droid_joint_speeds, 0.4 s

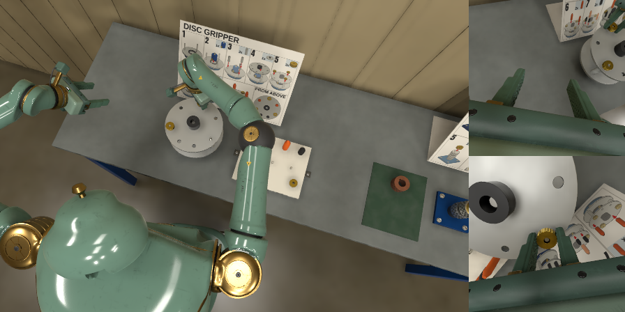R joints 103 6 -111 59 -101 92 -110, 575 -51 992, 0 -1 -100, 73 68 -1, 28. L joints 113 71 -103 119 -106 59 -5, 506 251 1108, 50 -41 -76, -63 -78 0, 66. Torso joints 350. Base. Camera 106 -219 2007, 28 3 -96, 13 -99 1

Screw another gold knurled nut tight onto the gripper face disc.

[-0.04, 0.01, 0.08, 0.00, -0.09, 0.05, 2.05, 0.82, 0.00, 0.00, 0.00, 0.00, 0.00, 0.00, 0.00, 0.40, 0.000, 0.000, 0.000, 0.000]
